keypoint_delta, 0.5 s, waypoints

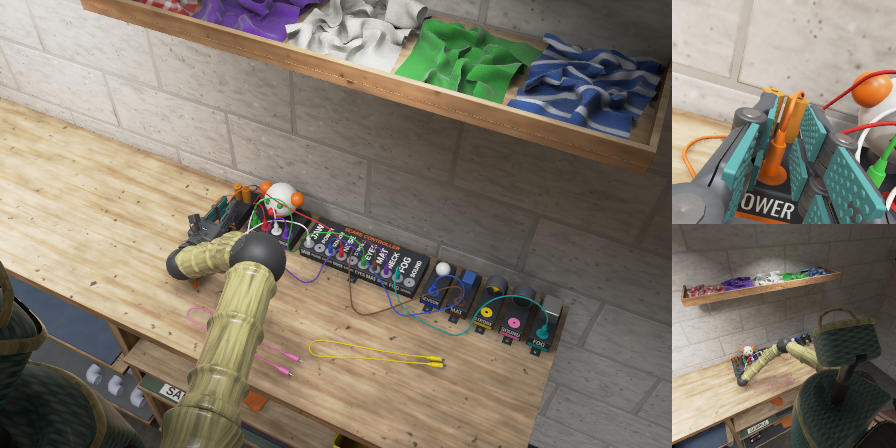R -319 1331 1248, 43 -1 90, 90 0 -43, 22. Camera 2249, 0 75 66, 100 0 0

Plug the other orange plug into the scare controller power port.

R491424422443566500449567517
